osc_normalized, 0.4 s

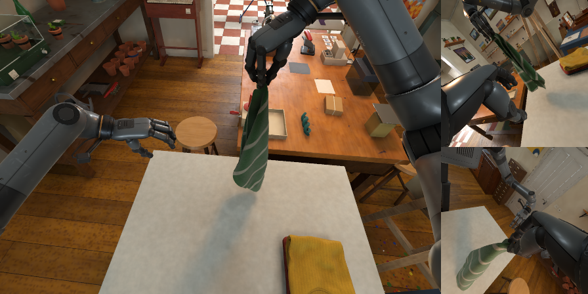R 545 -99 1287, -4 8 -100, -31 95 9, 0, tips 17 35 125, 24 52 125, 6 51 124, -13 48 121. L 495 178 1089, 8 -41 -91, -23 88 -42, 63, tips 17 -6 124, 27 -85 124, 6 -86 125, -16 -87 121. Base. Head 0 52. Camera 125 0 1568, 62 0 -79, 0 -100 0

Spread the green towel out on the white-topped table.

[-0.002, 0.003, 0.024, 0.014, -0.011, -0.101, 1.00, 0.000, 0.000, 0.000, 0.000, 0.000, 0.000, 0.000, 0.000, 0.000, 0.000, 0.000, 0.000, 0.052, -0.008, -0.080, -0.112, 0.152, 0.086, -0.11, 0.000, -0.012, 0.000, -0.004, 0.017, 0.000, 0.000, 0.000, 0.000, -0.002, 0.011, 0.000, 0.000, 0.000, 0.000, 0.000, 0.000]
